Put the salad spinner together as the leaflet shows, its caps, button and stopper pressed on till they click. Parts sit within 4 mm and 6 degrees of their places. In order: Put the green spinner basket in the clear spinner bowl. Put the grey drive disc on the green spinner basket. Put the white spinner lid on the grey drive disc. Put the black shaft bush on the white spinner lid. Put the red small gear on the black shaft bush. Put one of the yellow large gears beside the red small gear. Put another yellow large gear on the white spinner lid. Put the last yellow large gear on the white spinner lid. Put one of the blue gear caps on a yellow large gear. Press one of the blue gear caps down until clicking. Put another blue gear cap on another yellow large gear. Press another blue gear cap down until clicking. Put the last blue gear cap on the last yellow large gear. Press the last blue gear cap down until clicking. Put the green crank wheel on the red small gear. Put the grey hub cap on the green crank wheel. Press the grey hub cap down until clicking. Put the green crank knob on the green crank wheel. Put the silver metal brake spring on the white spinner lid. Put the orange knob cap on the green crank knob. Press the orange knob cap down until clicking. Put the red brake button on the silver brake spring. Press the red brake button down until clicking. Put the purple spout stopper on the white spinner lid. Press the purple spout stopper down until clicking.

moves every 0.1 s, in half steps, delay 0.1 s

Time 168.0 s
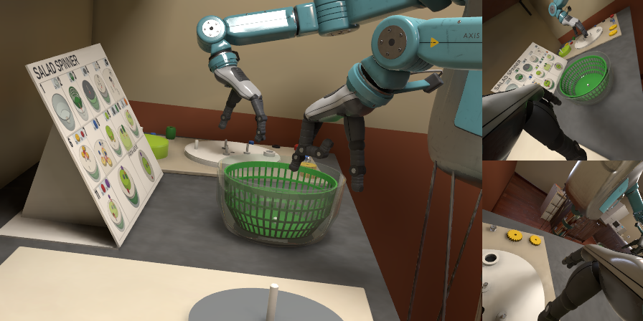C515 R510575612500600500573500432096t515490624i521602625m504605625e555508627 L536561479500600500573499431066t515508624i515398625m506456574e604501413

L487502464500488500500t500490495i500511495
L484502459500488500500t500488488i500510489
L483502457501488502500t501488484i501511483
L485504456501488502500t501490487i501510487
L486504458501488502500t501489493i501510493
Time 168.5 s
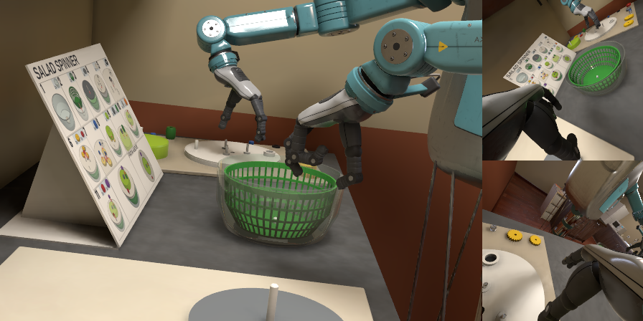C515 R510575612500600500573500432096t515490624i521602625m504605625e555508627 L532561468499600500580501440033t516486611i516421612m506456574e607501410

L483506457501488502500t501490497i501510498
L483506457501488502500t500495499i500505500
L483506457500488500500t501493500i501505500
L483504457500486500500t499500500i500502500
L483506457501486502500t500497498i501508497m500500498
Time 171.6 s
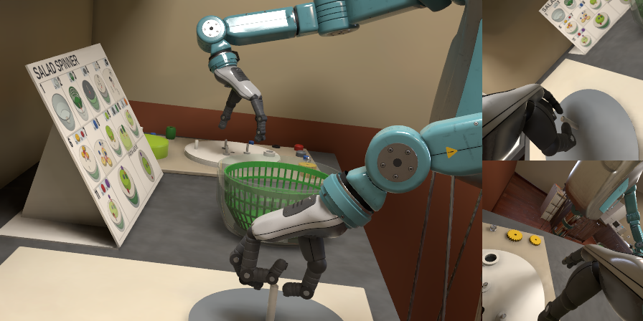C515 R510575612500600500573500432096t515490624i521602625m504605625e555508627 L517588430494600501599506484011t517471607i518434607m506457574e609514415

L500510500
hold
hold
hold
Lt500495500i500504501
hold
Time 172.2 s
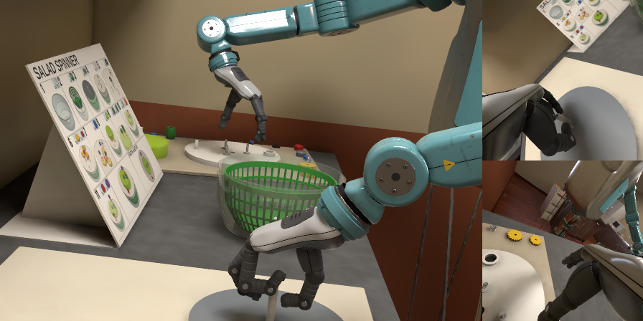C515 R510575612500600500573500432096t515490624i521602625m504605625e555508627 L517590430494600501599506485011t517471607i518434607m506457574e608516416

Li500505500
Li501506500
Li501506500
Lt500499500i501505500
Lt500498500i500506500
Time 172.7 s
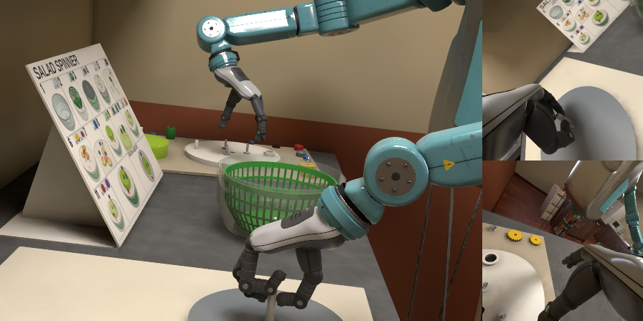C515 R510575612500600500573500432096t515490624i521602625m504605625e555508627 L517590430494600501599506485002t517466607i518442608m506457574e608516416

Li500501500
Lt500499498i500502498
Lt501496497i501505496m500500497
Lt501494496i501507495
Lm500500497
Lt501493497i502507497m500500497
Li501507497m500500497
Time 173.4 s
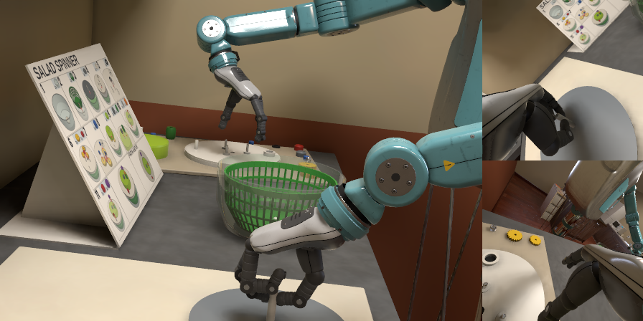C515 R510575612500600500573500432096t515490624i521602625m504605625e555508627 L517591430494600501599506485000t518465606i519445607m506457571e608516416

Lt500494498i501506498m500500497
Lt500497498i500504498m500500497
Lt500497499i500503498m500500497
Lm500500497
Lm500499498
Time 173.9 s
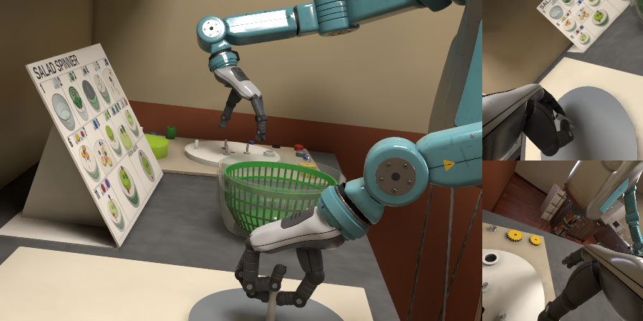C515 R510575612500600500573500432096t515490624i521602625m504605625e555508627 L517590430494600501599506485000t518465606i519445608m507456567e608516416

L500498500i501503498
L500488500
L500472500e502480486
L500454504
L502440513i500504498
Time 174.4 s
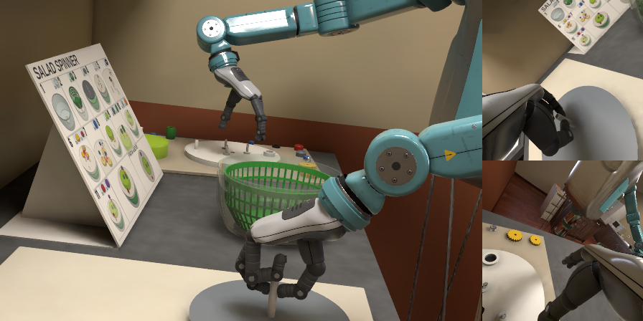C515 R510575612500600500573500432096t515490624i521602625m504605625e555508627 L516587430494600501599506485000t517466606i519445608m507456564e609514415

L504426534500504500500t501496498
L505420558500506500500t501495497i501505497m500500499
L507428581500508500500t501494497i501506497
L508438592500510500500
L509448598502510499500t500493497i501507496m500499499e477480512
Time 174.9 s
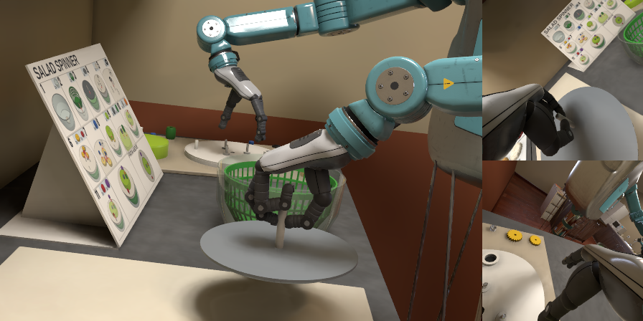C515 R510575612500600500573500432096t515490624i521602625m504605625e555508627 L518569444494600501598506480000t518465606i519445608m507456564e609507410

L509456603502510499500e471482519
L508464606500510500500i502508496
L509468607500510500500
L509470607500512500500
L509472607500512500500
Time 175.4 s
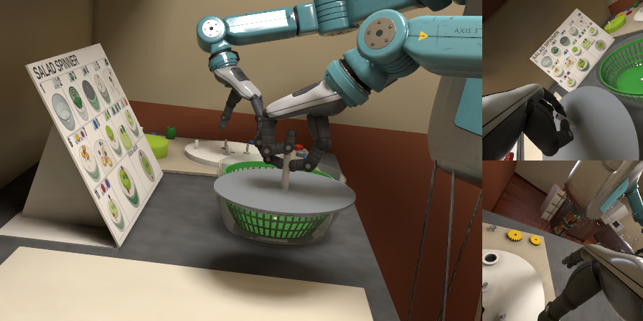C515 R510575612500600500573500432096t515490624i521602625m504605625e555508627 L520558471494600502596506471000t517465606i520446608m507455563e602503415

L508476610500510500500e458492550
L508480610502510499500
L508484610500510500500
L510488609500510500500
L511496611500510500500
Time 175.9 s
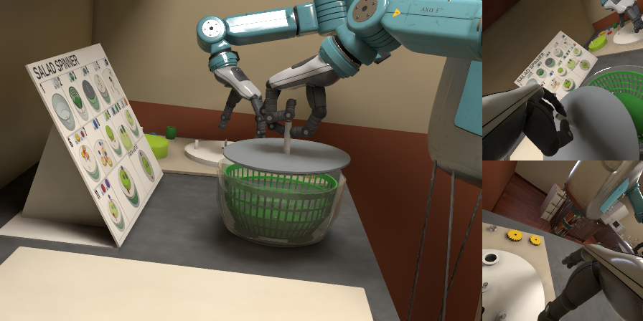C515 R510575612500600501573500432096t515490624i521602625m504605625e555508627 L522553500494600502592506462000t517465606i520446609m507455563e592503429

L509506607500510500500
L507520590500510500500e480510564
L506530566501510502500t502492496e488512548
L504534538501510502500
L502530517502508499500
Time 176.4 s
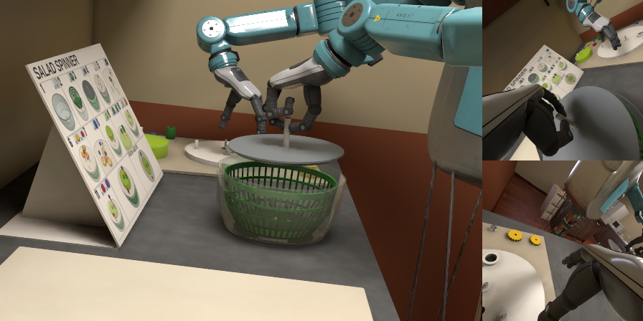C515 R510576612500600500573500432096t515490624i521602625m504605625e555508627 L524557522494600503589506454000t517465606i520446609m507455563e586505446

L501518506
L500506500500502500500
hold
hold
hold
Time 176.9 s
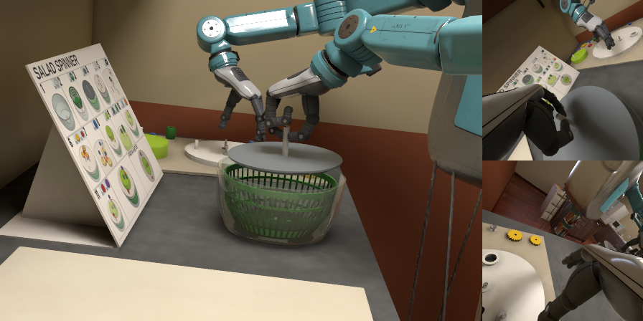C515 R510575612500600500573500432096t515490624i521602625m504605625e555508627 L524561524495600503587506452000t518465606i520446609m507455563e586507448

L500502500
L500506500499500503500
L500510500
L500512500499500503500
L500512500499500503500e508522503
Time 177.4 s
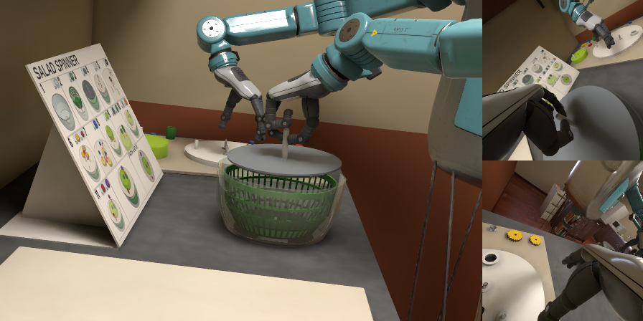C515 R510575612500600500573500432096t515490624i521602625m504605625e555508627 L524562524493600503587507452000t518465606i520446609m507455563e586508448

L500510500497500504500e511526504
L500510500
L500510500500500504500
L500512500500500504500
L500512500
